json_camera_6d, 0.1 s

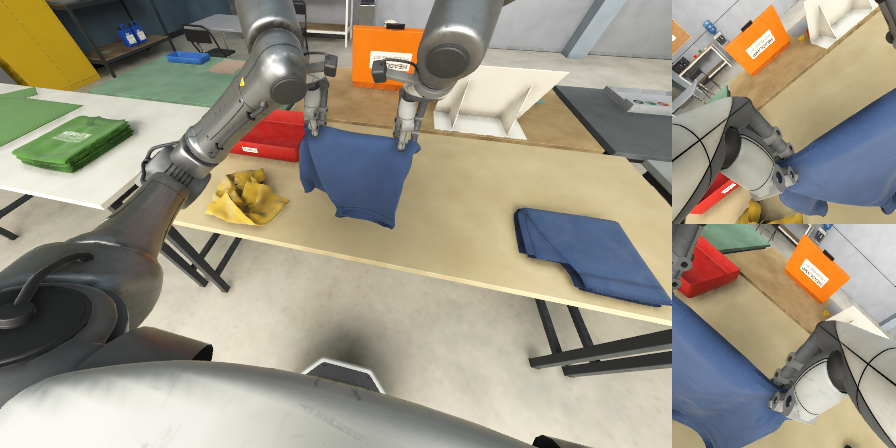R 143 -186 495, 1 62 79, 14 -78 61, 4, tips 16 33 135, 26 51 135, 9 54 137, -12 52 131. L -43 -225 525, 0 61 79, -29 76 -58, 3, tips 16 -35 134, 25 -54 136, 8 -56 137, -11 -53 132. Base. Head 13 52. Camera 587, 0 -62 -79
{"right": {"position": [0.143, -0.186, 0.495], "rotation": [-0.991, -0.103, 0.089, 0.136, -0.781, 0.610], "gripper": 0.004, "thumb": [0.016, 0.033, 0.135], "index": [0.026, 0.051, 0.135], "middle": [0.009, 0.054, 0.137], "ring": [-0.012, 0.052, 0.131]}, "left": {"position": [-0.043, -0.225, 0.525], "rotation": [0.956, 0.232, -0.177, -0.292, 0.757, -0.585], "gripper": 0.003, "thumb": [0.016, -0.035, 0.134], "index": [0.025, -0.054, 0.136], "middle": [0.008, -0.056, 0.137], "ring": [-0.011, -0.053, 0.132]}, "base": [0.000, 0.000, 0.000], "head": [0.221, 0.902]}

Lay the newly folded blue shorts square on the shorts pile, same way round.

{"right": {"position": [0.144, -0.188, 0.496], "rotation": [-0.991, -0.102, 0.087, 0.134, -0.779, 0.612], "gripper": 0.001, "thumb": [0.021, 0.071, 0.119], "index": [0.020, 0.034, 0.126], "middle": [0.006, 0.042, 0.130], "ring": [-0.011, 0.048, 0.129]}, "left": {"position": [-0.043, -0.226, 0.526], "rotation": [0.956, 0.230, -0.182, -0.293, 0.754, -0.588], "gripper": 0.000, "thumb": [0.020, -0.068, 0.120], "index": [0.020, -0.034, 0.125], "middle": [0.006, -0.043, 0.130], "ring": [-0.011, -0.052, 0.131]}, "base": [0.000, 0.000, 0.000], "head": [0.219, 0.902]}
